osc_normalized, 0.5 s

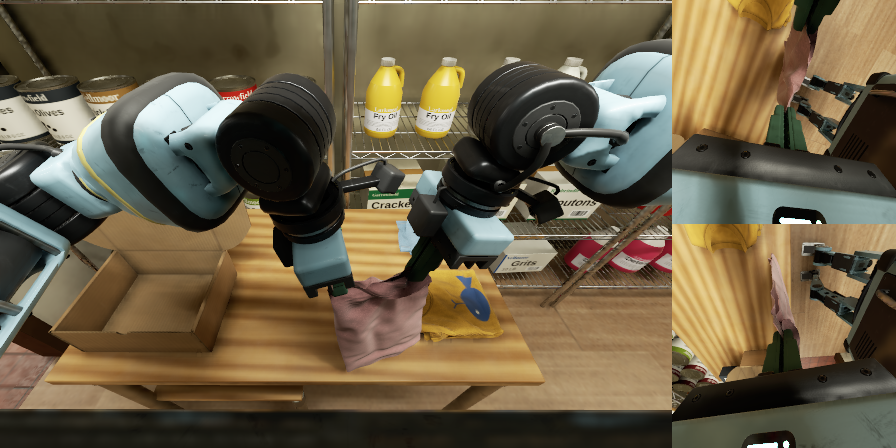R 314 -108 1152, -4 22 -97, -98 -18 0, 2. L 295 -2 1148, 4 -20 -98, -99 -17 -1, 4. Base. Head 0 44. Camera 105 0 1439, 72 0 -69, 0 -100 0

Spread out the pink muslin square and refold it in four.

[0.043, 0.091, -0.180, 0.010, -0.044, -0.008, 1.00, 0.041, 0.089, -0.178, 0.001, -0.041, 0.001, 1.00, 0.000, 0.000, 0.000, 0.000, 0.000]
